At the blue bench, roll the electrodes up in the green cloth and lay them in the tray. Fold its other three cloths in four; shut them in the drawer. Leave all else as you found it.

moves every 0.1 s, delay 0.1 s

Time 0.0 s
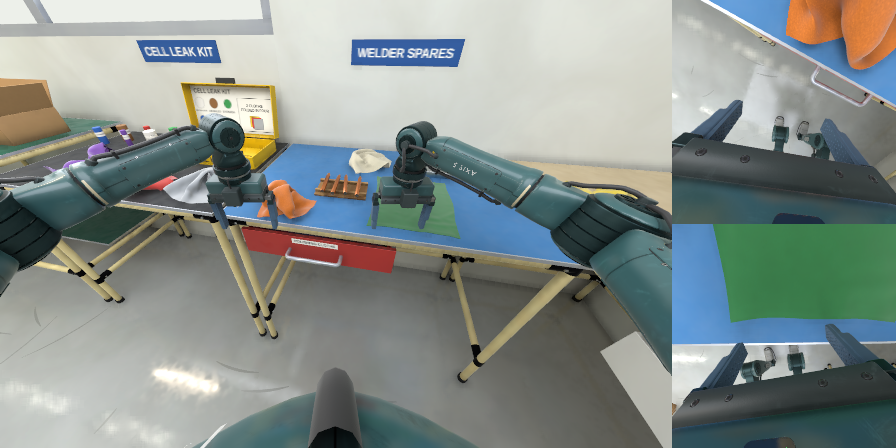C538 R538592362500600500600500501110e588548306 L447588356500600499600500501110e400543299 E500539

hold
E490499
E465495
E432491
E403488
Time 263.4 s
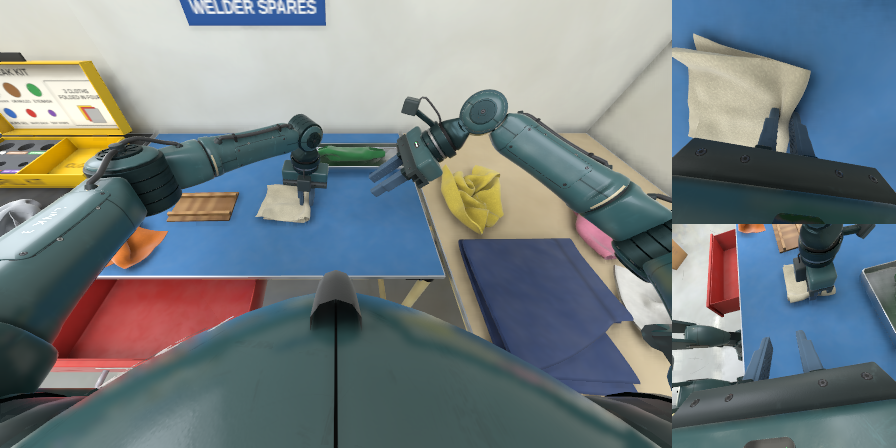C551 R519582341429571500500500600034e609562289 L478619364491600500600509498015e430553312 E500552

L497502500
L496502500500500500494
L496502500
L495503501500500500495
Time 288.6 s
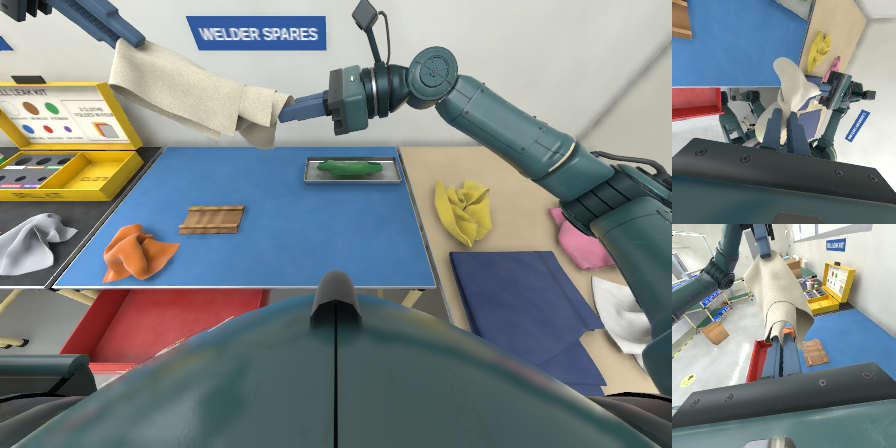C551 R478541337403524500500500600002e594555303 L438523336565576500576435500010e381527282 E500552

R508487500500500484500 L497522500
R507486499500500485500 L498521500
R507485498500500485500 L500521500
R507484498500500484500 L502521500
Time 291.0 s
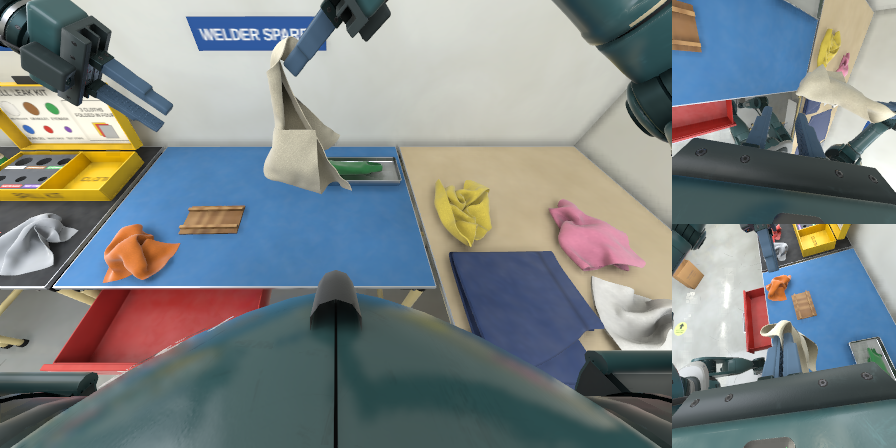C551 R484527336429570500500500600002e586520307 L433543336566575501575434489034e374536273 E500552

L483501500510511497500
L486500500510511497500
L489501500510510498503
L494502500510510498500
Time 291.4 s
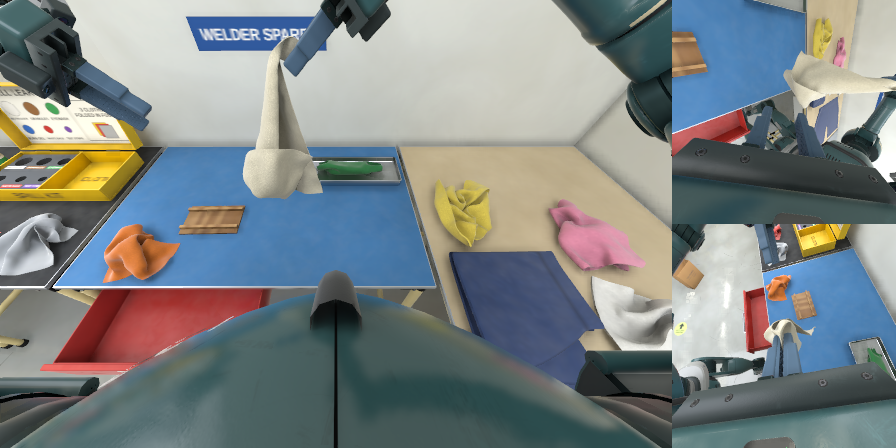C551 R484527336429570500500500600002e586520307 L426543336570572501568434467035e373538270 E500552

L498502500510509497500
L500504501511509496500
L500505501512509496500
L501507500512508496500
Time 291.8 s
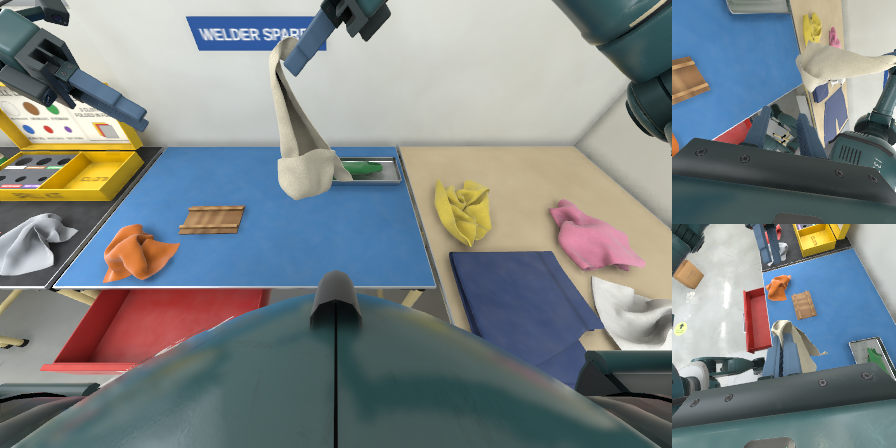C551 R484527336429570500500500600002e586520307 L425545336573568502559438448037e372539269 E500552

L501508500511508496500
L501510501511508496500
L501512502512508496500
L501515501512508497500
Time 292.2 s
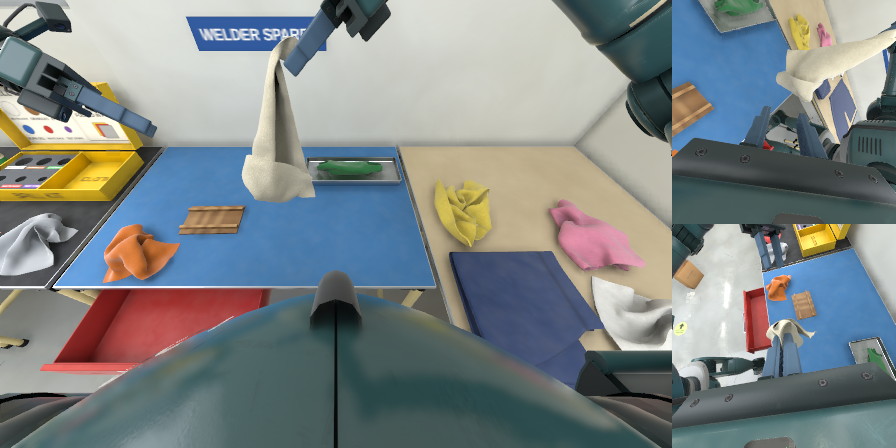C551 R484527336429570500500500600002e586520307 L425549336577563504548446431037e371541266 E500552

L501516500512508496500
L502517500512508496500
L502519500511508496500
L502521501511508496500
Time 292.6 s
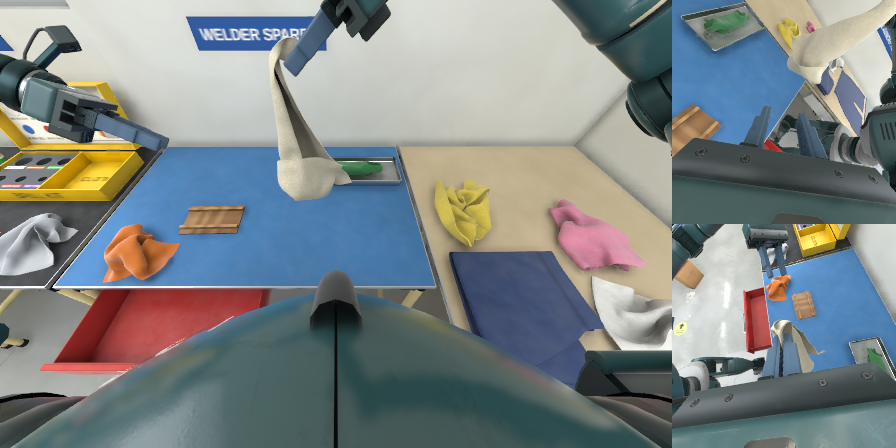C551 R484527336429570500500500600002e586520307 L426556336581558506536457417037e370544262 E500552

L501522501512508496500e499504496
L502523501512508497500e499503496
L502524500512508497500
L503526500512508496500
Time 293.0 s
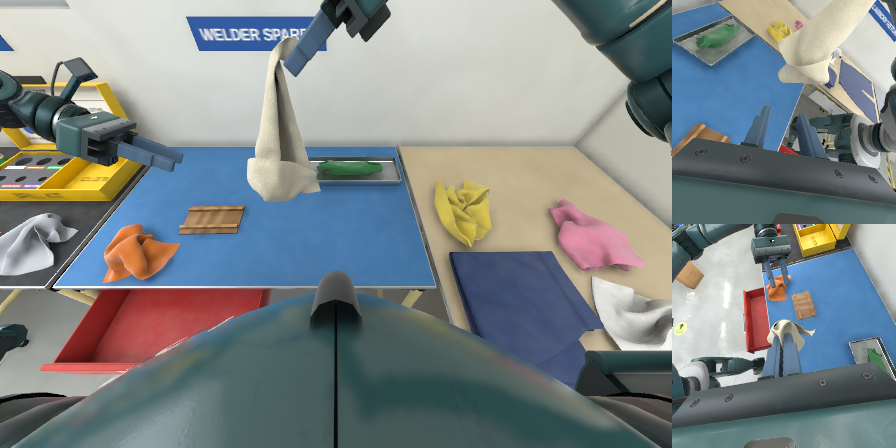C551 R484527336429570500500500600002e586520307 L427566337585552505522473406037e370547260 E500552

L503527501511508496500
L504528501511508496500
L504528500512508496500
L504527500511507497500
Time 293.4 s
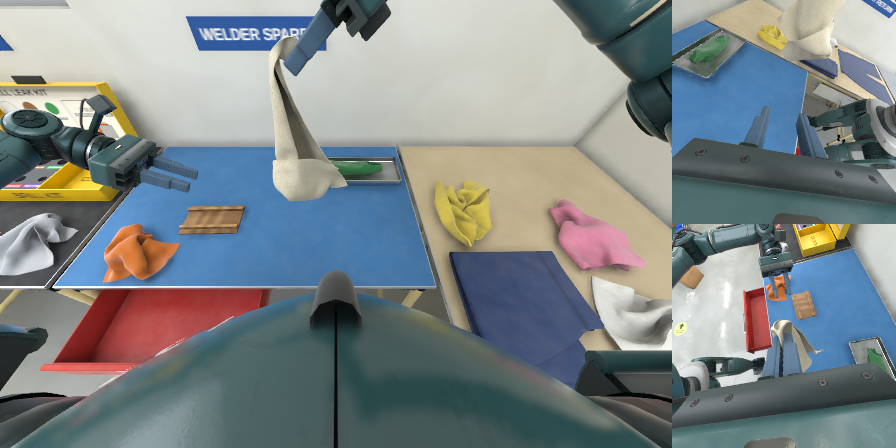C551 R484527336429570500500500600002e586520307 L428577337589546503510486401037e370551261 E500552

L503524500509506498500
L503519500507505498500
L502513500505504498500
L501507500
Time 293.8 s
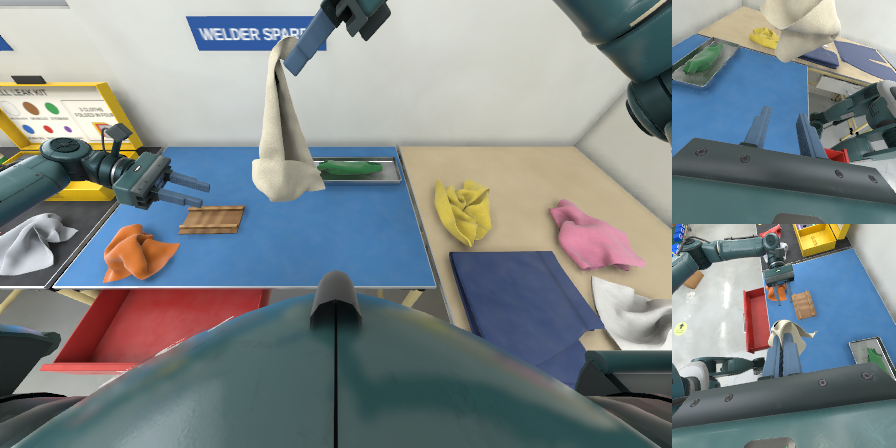C551 R484527336429570500500500600002e586520307 L430587337591542501501499400037e372556262 E500552

hold
hold
hold
hold
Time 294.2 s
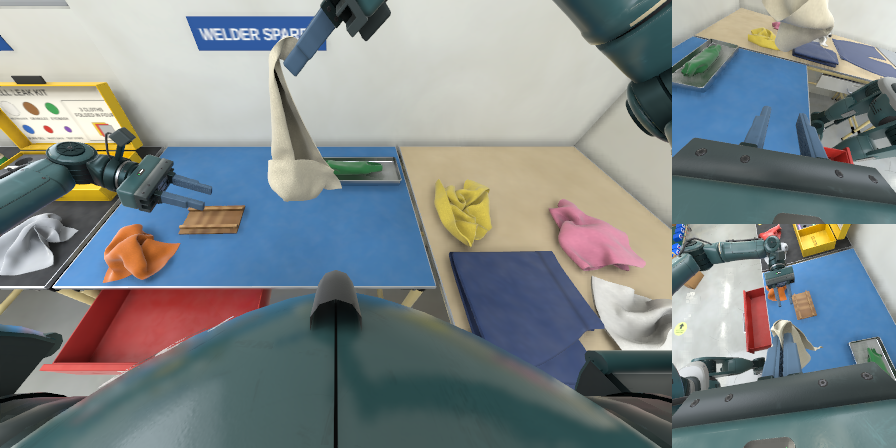C551 R484527336429570500500500600002e586520307 L430587337591542500501500400037e372557262 E500552

hold
hold
hold
hold
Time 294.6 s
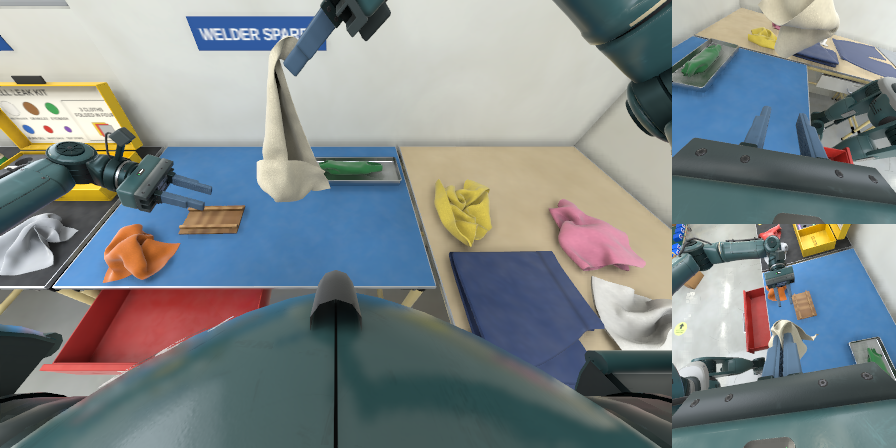C551 R484527336429570500500500600002e586520307 L430587337591542500501500400037e372557262 E500552

hold
hold
hold
hold
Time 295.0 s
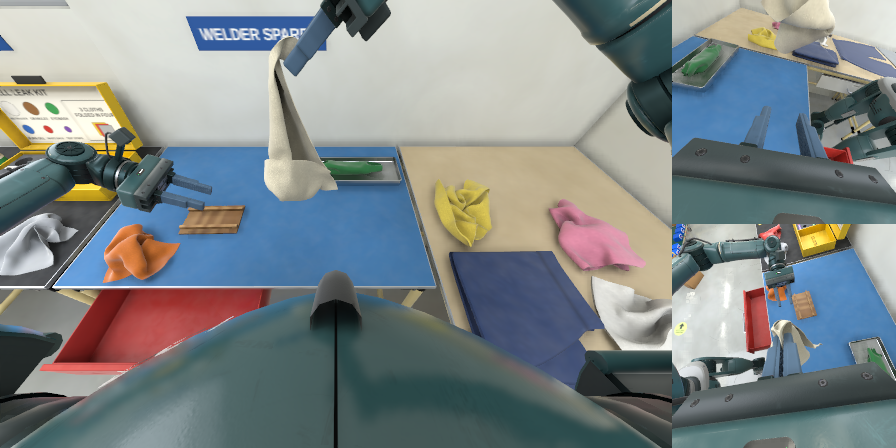C551 R484527336429570500500500600002e586520307 L430587337591542500501500400037e372556262 E500552

hold
hold
hold
hold
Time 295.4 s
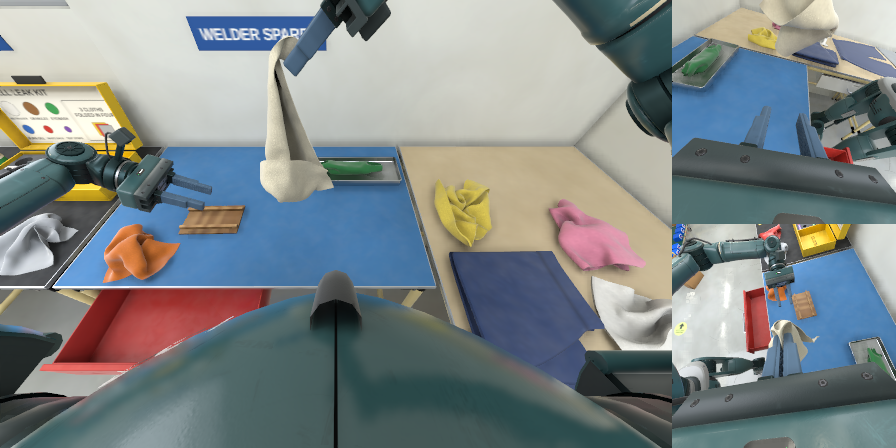C551 R484527336429570500500500600002e586520307 L430587337591542500501500400037e372556262 E500552

hold
hold
hold
hold
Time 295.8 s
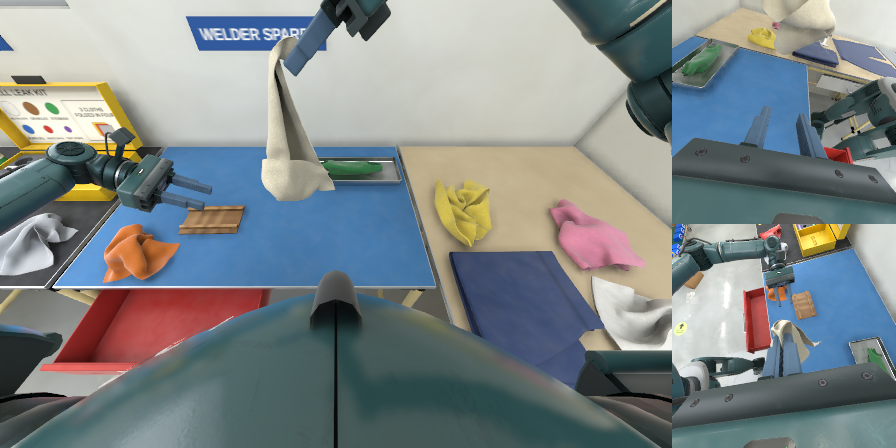C551 R484527336429570500500500600002e586520307 L430587337591542500501500400037e372556262 E500552

hold
hold
hold
hold
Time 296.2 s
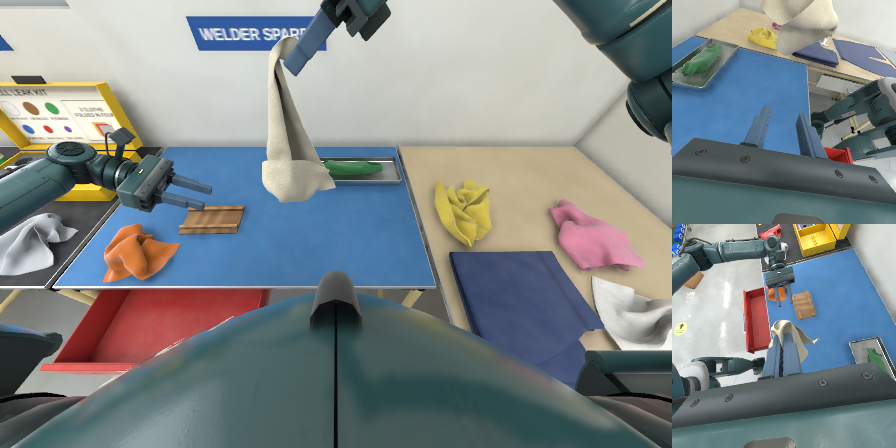C551 R484527336429570500500500600002e586520307 L430587337591542500501500400037e372556262 E500552

hold
hold
hold
hold
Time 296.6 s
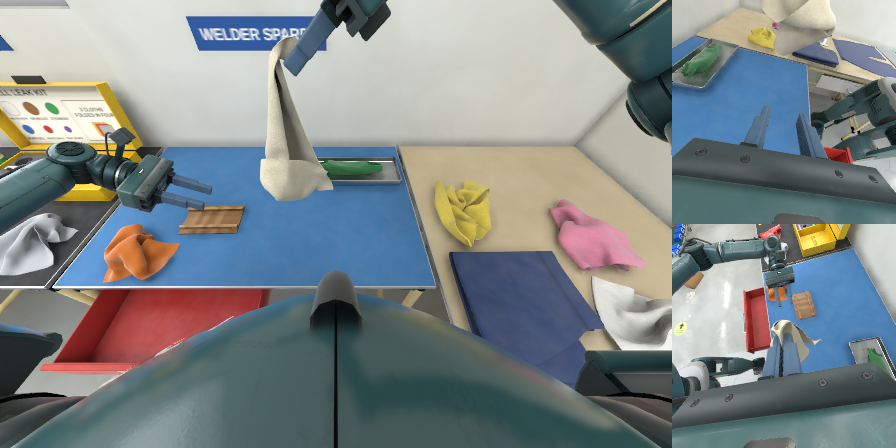C551 R484527336429570500500500600002e586520307 L430587337591542500501500400037e372557262 E500552

hold
hold
hold
hold
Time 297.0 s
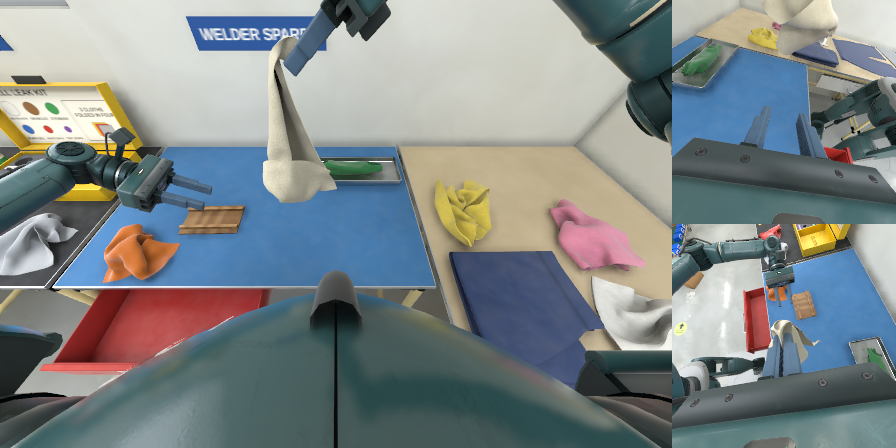C551 R484527336429570500500500600002e586520307 L430587337591542500501500400037e372557262 E500552

hold
hold
hold
hold
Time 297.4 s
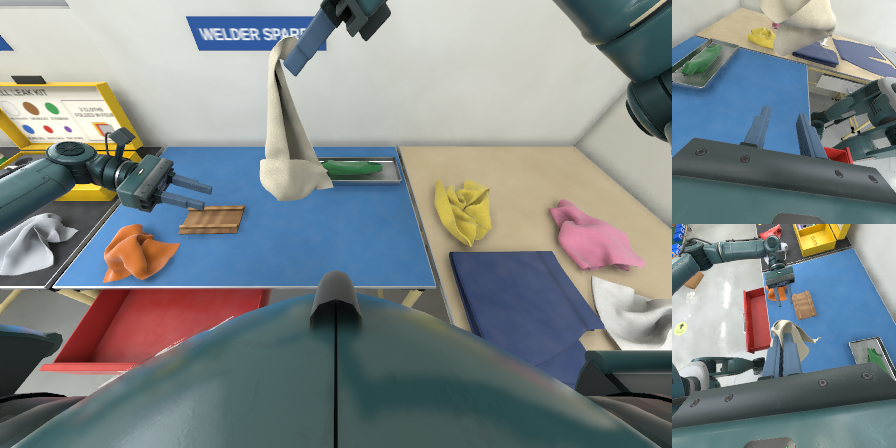C551 R484527336429570500500500600002e586520307 L430587337591542500501500400037e372557262 E500552

hold
hold
hold
hold
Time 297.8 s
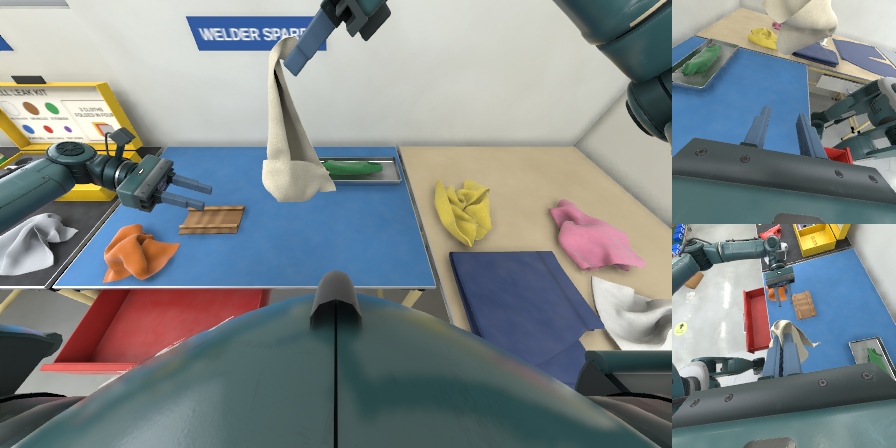C551 R484527336429570500500500600002e586520307 L430587337591542500501500400037e372557262 E500552

hold
hold
hold
hold
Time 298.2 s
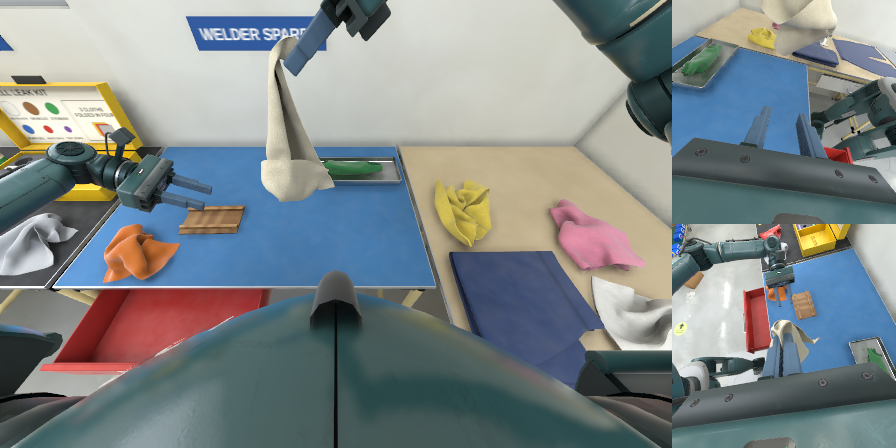C551 R484527336429570500500500600002e586520307 L430587337591542500501500400037e372556262 E500552

hold
hold
hold
hold
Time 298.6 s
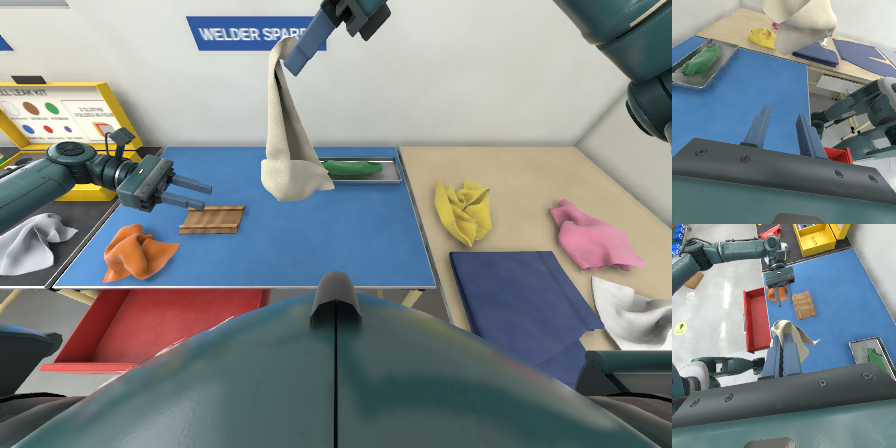C551 R484527336429570500500500600002e586520307 L430587337591542500501500400037e372556262 E500552

hold
hold
hold
R500500499500498500500 L501498500500501500500
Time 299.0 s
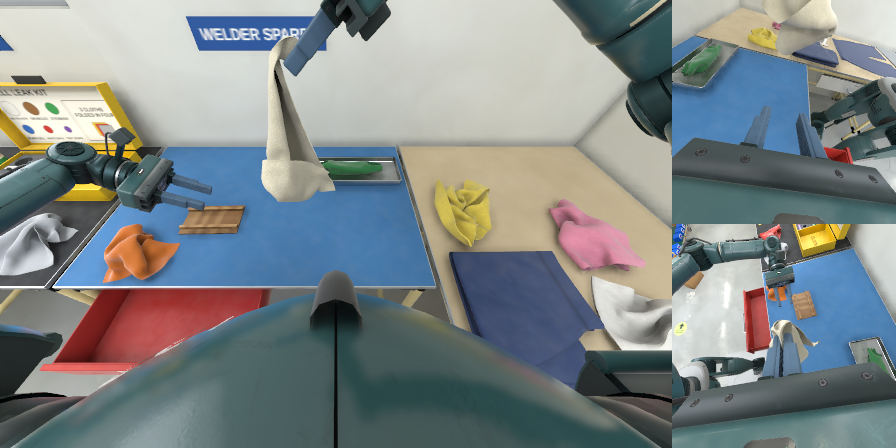C551 R484527336429570500500500600002e586520307 L430587337591542500501500400037e372556262 E500552

R499500497500495500500 L503496499500502500500
R499500496500493500500 L506494499500503500500
R499500494500491500500 L507493498500504500500
R500500493500491500500 L508492497500505500500
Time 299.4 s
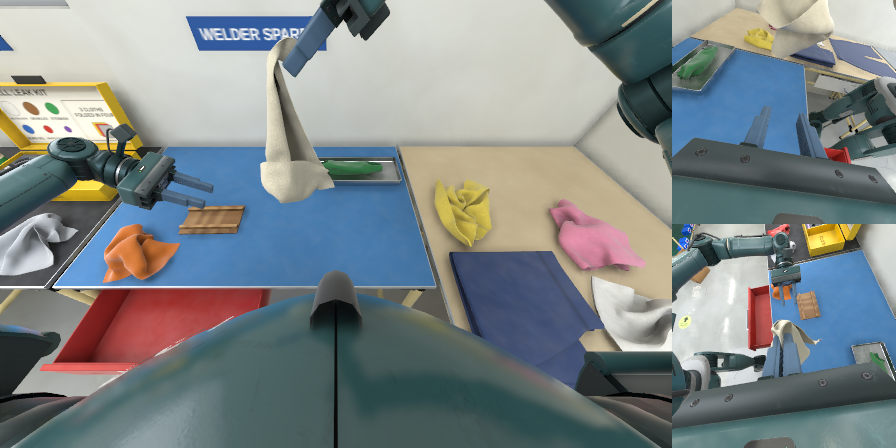C551 R484526334429570495492500600002e585521308 L431585336591542497497500400037e373557263 E500552

R500500494500491500500 L508492497500505500500
R499500493500490500500 L508491498500505500500
R499500493500490500500 L508491498500505500500
R499500494500490500500 L508492497500505500500
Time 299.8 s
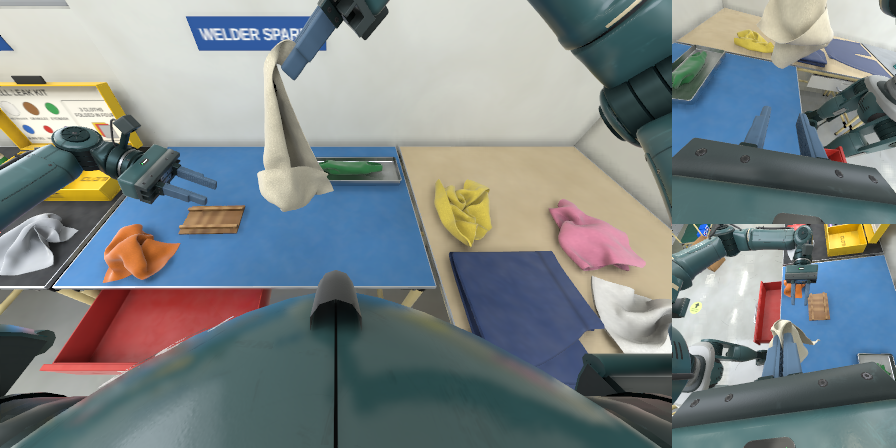C551 R484526331431570484478500598002e582522309 L435582335590542491490500401037e374557266 E500552

R500500493500490500500 L508492497500505500500
R500501493500491500500 L508492498500505500500e502496506
R500500494500491500500 L508492498500505500500
R500500494500490500500 L508492498500505500500
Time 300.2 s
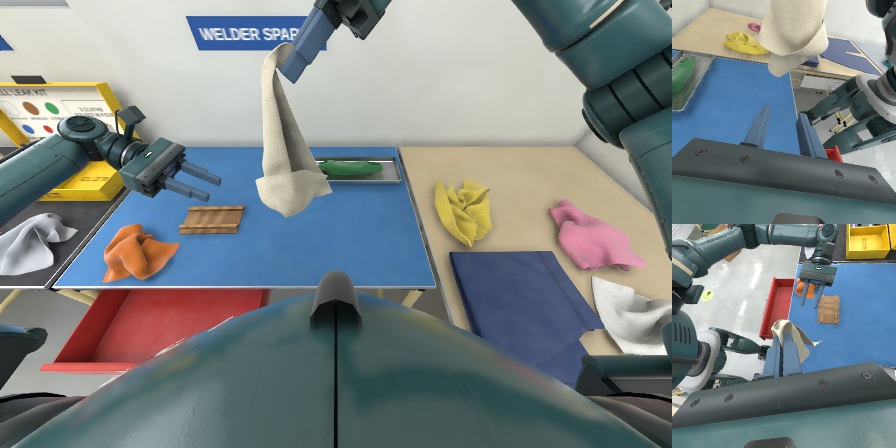C551 R484527328433570475464500593002e579524310 L438578334589542484483500402037e375556269 E500552

R499500493500490500500e492498502 L507492498500505500500
R499500493500491500500 L507492498500505500500
R500500493501490500500 L508491497500505500500
R500500494501490500500 L508492497500505500500
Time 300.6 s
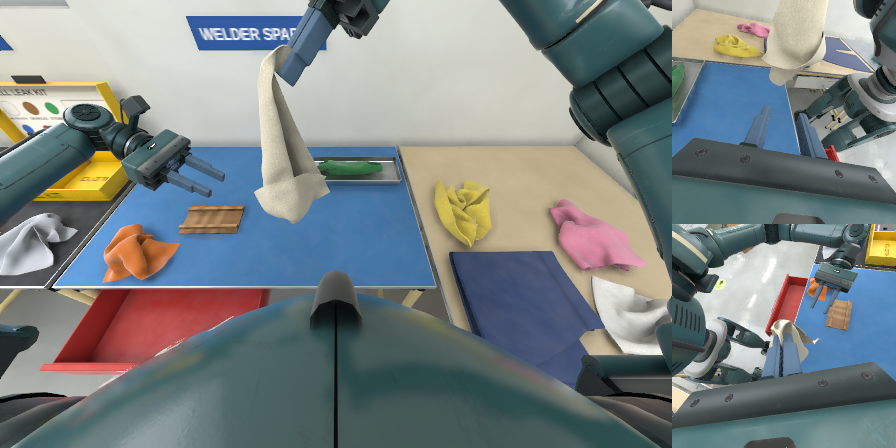C551 R484526326438570466451500587002e576523311 L441575333588542477475500403037e377556272 E500552

R500500494500491500500 L508492498500504500500
R500500494500491500500 L507492498500504500500
R501500493500490500500 L508492497500505500500
R500500493500490500500 L508492498500505500500
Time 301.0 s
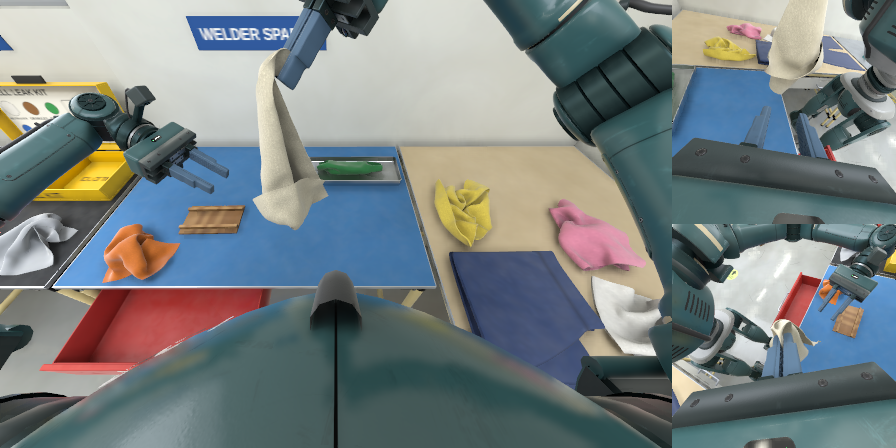C551 R484526323443571458439499579002e572524312 L445571332586542472469500405037e378556275 E500552

R500500494500490500500 L507492498500505500500
R500500494500490500500 L507492498500505500500
R500501494500491500500 L507492498500505500500
R501501494500491500500 L508491498500505500500
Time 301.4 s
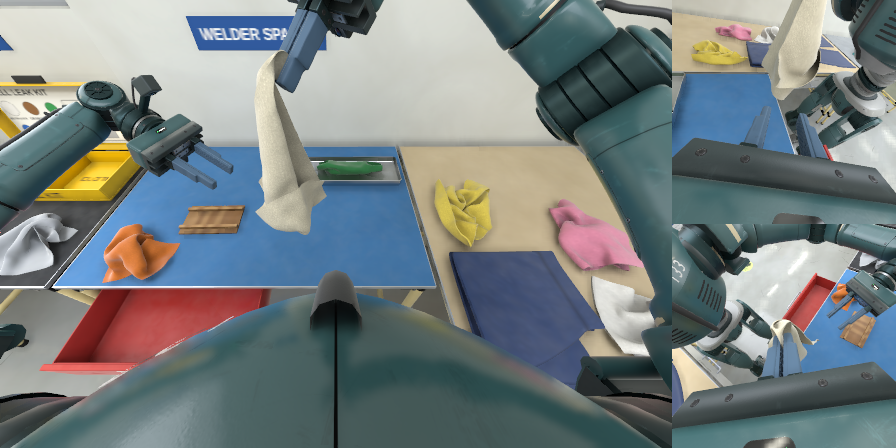C551 R484527320451570449427499569002e567524313 L448568331583543465461500408037e381555280 E500552

R501500494500490500500 L508491497500505500500
R500500494500490500500 L507492497500504500500
R500500494500491499500e491495500 L507492498500504499500
R501500494500491499500 L507493498500504499500
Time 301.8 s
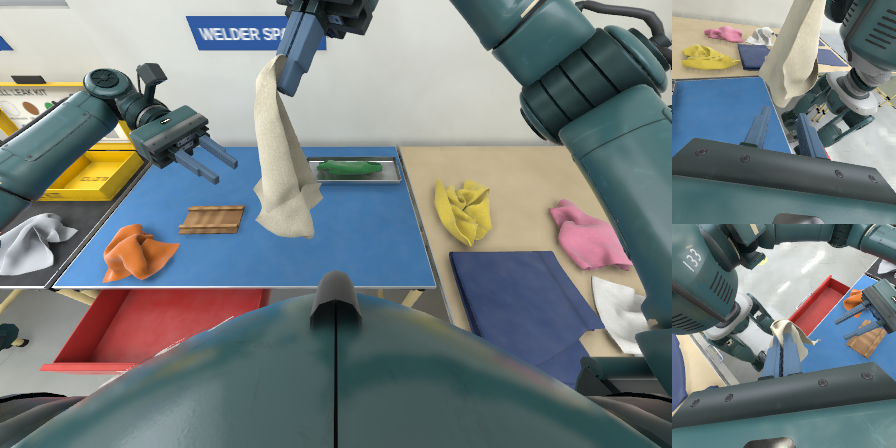C551 R484527318458570443419499559002e564524313 L451564330581543460456500410037e383555282 E500552

R501499495500492500500 L506494498500504500500
R500500496500494500500 L505495499500503500500
R500500498500496500500 L503496499500502500500
R500500499
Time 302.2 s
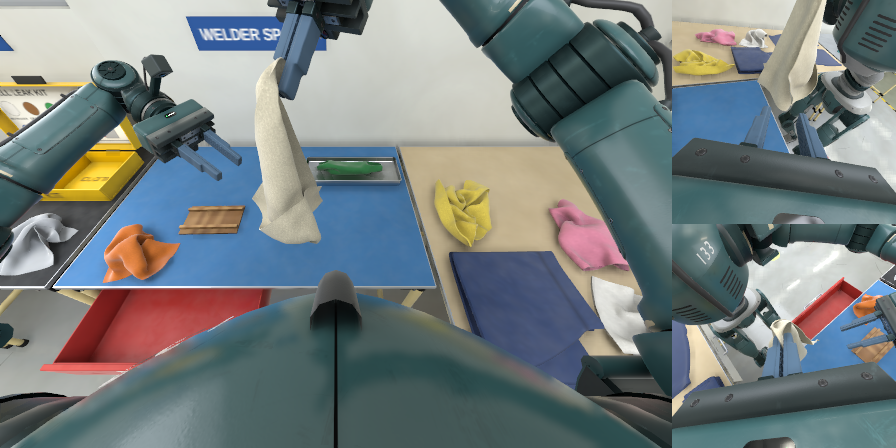C551 R485527316464571439414500550002e560523313 L454562330579542456451500413037e385555285 E500552

hold
hold
hold
hold
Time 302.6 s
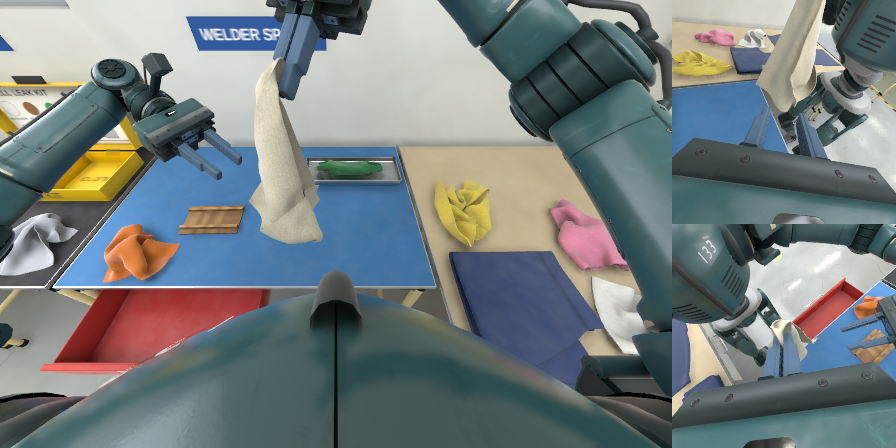C551 R485527316465571439413500549002e560523313 L454562330579542455451500413037e385555285 E500552

hold
hold
hold
hold
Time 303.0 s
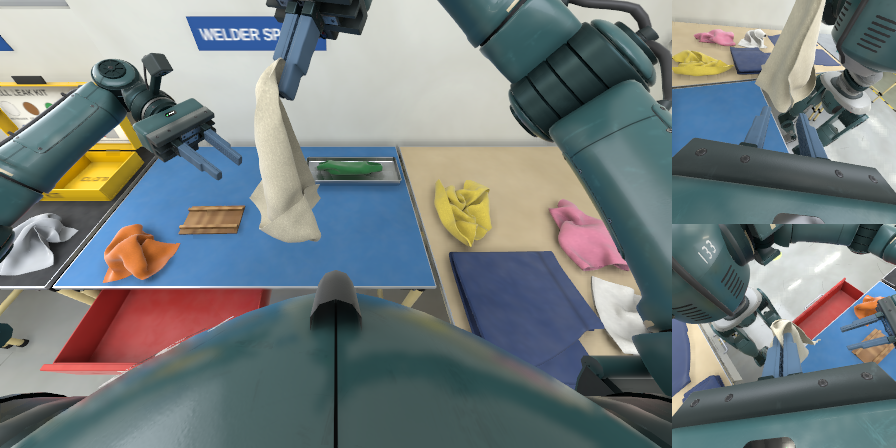C551 R485527316465571439413500550002e560523313 L454562330579542455451500413037e385555285 E500552

hold
hold
hold
hold
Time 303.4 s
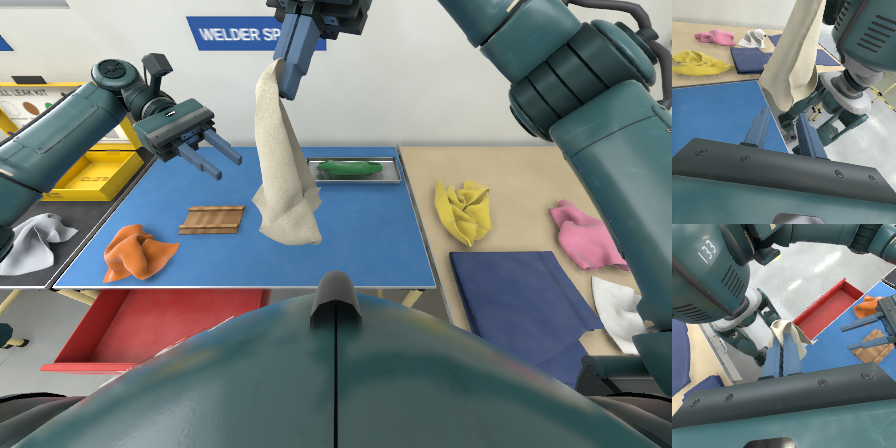C551 R485527316465571439413500550002e560523313 L454562330579542455451500413037e385555285 E500552

L501502497
L503503492
L505505488
L506506485
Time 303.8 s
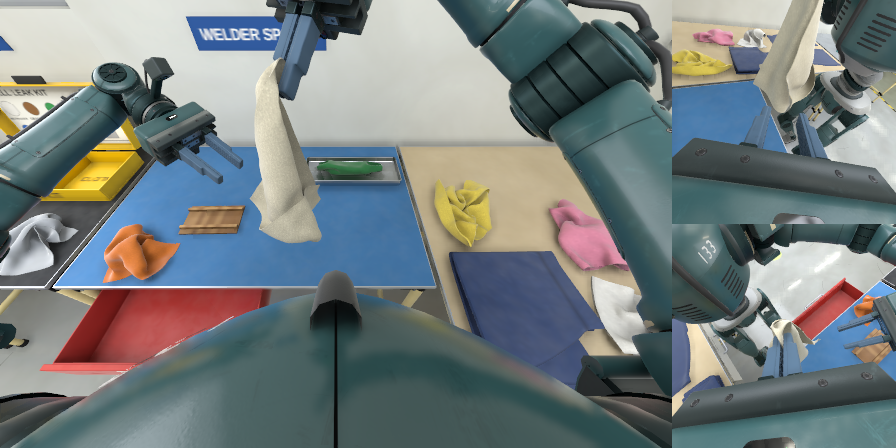C551 R485527316465571439413500550002e560523313 L455563327579542455451500413037e384555284 E500552

L508507485
L509507486
L510508488
L510508489
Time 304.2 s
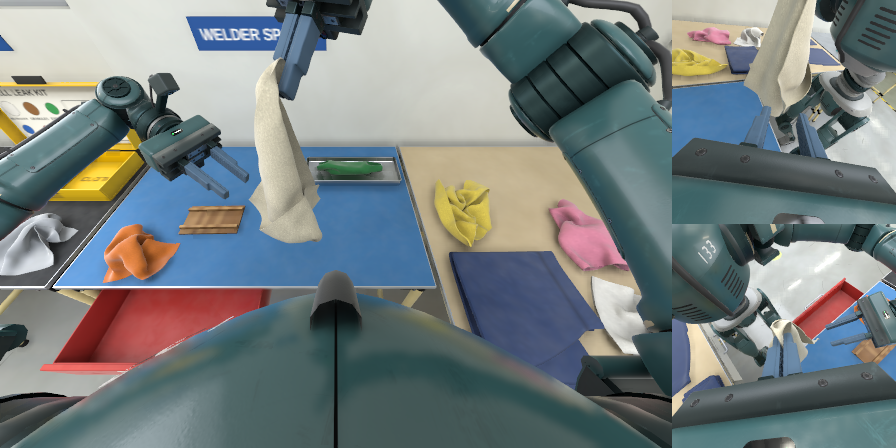C551 R485527316465571439413500550002e560523313 L458566321579542455451500413037e382557280 E500552

L511508490e498500497
L513507490500500500497
L513506492
L512506494
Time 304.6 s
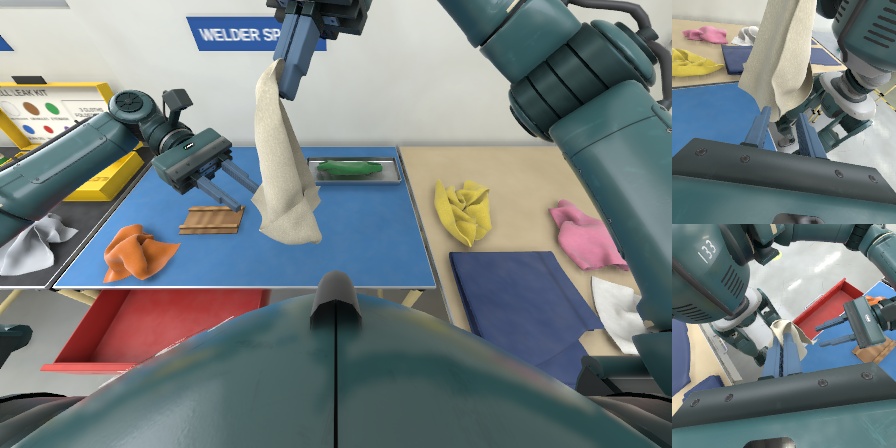C551 R485527316465571439413500550002e560523313 L463569317579542455451500413034e381558279 E500552

L509505496
L507504498
hold
L501500500
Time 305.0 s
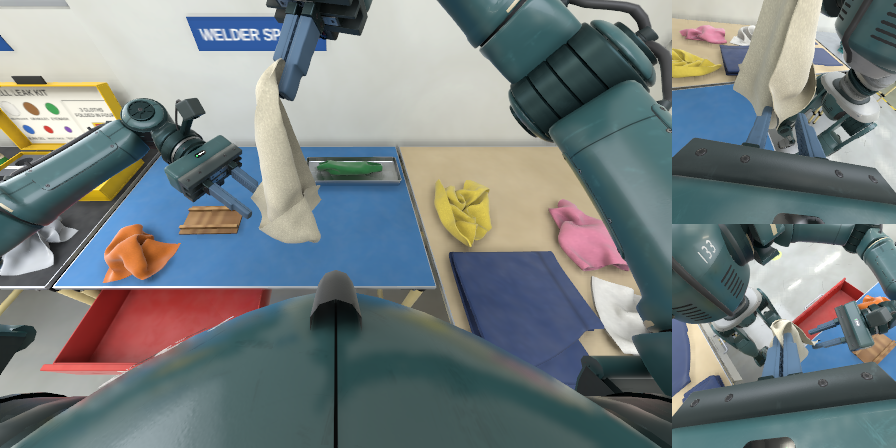C551 R485527316465571439413500550002e560523313 L467571316579542455451500413034e382559279 E500552

L500500500500500500486
hold
hold
hold
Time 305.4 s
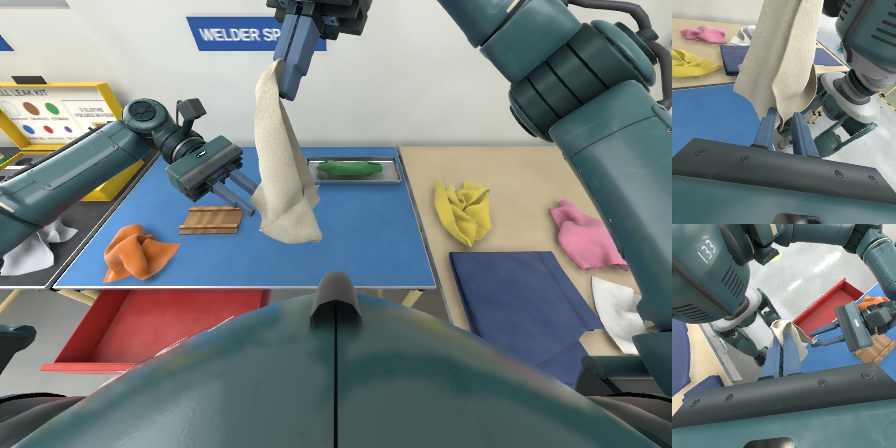C551 R485527316465571439413500550002e560523313 L467571316579542455451500413020e382559279 E500552

L500500500500500500489
hold
L501500499
hold
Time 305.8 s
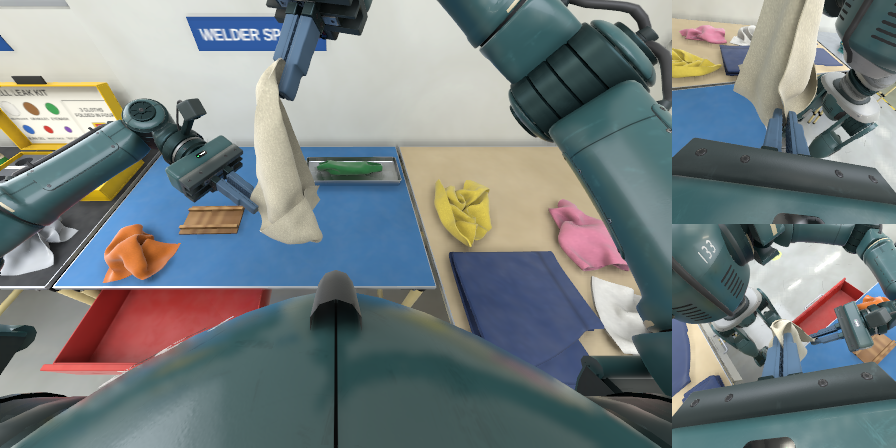C551 R485527316465571439413500550002e560523313 L467571316579542455451500413007e382559279 E500552

L500500500
L499500500500500500495
L500500500
hold
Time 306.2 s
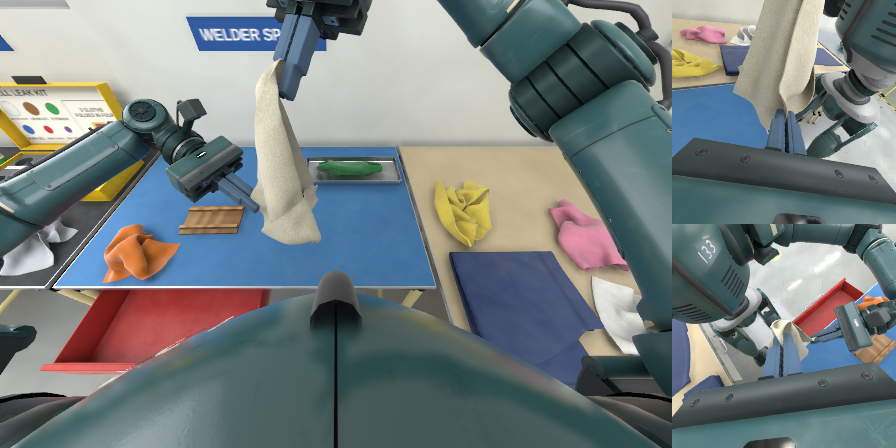C551 R485527316465571439413500550002e560523313 L467571315579542455451500413002e382559279 E500552

hold
hold
hold
hold
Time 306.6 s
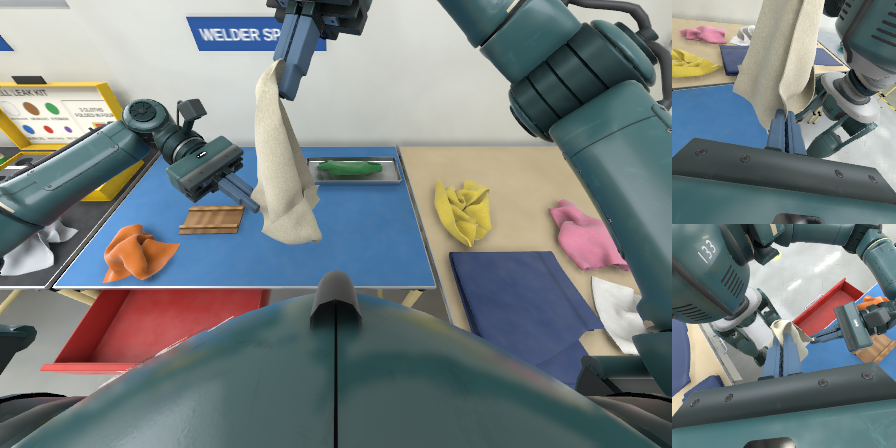C551 R485527316465571439413500550002e560523313 L467571315579542455451500413002e382559279 E500552

hold
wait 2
R502501500501502499500 L498497501501499502500
R504502500502504498500 L496494501502498503500
R506503500503507498500 L494490501502496505500
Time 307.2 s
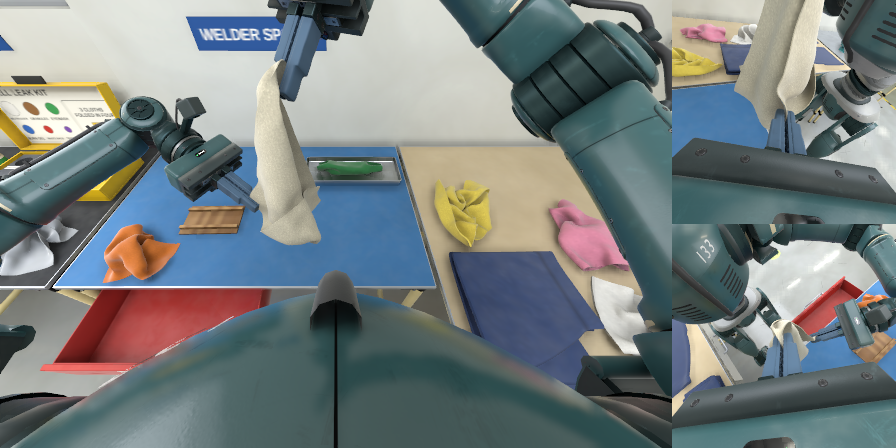C551 R485527316464572440414500551002e561523313 L467570316579544456452500412002e382559279 E500552

R508504500504509497500 L493488502502495507500
R509505500504510496500 L493486502503494507500
R510505500503510496500 L494487502503494507500
R510505500503509496500 L494488502503494507500
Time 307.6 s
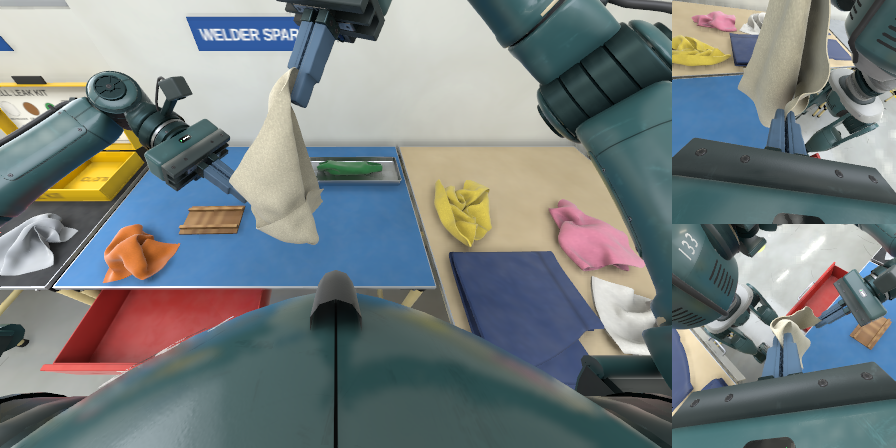C551 R488529316460577449422501562002e568523313 L464565316577553464459499409002e379554277 E500552

R510505501504509496500 L494488503503494507500
R510506501504510496500 L495489503503494507500
R510506501504510496500e519495494 L496489502503494507500
R510506501504510496500 L497491502503494507500
